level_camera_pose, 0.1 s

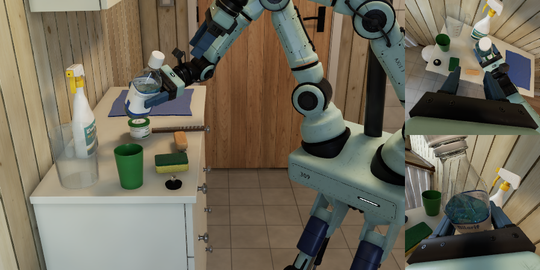R -186 399 1195, -79 17 -59, -59 -47 65, 70. L -22 256 1134, -60 79 11, -6 -18 98, 53. Camera 579, -1 41 91, 100 3 0
R453600549421517441441453565070 L495564534440579511494482598053

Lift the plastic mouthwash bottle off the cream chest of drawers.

R458600544427514433438445556066 L491565537438578511498485599053
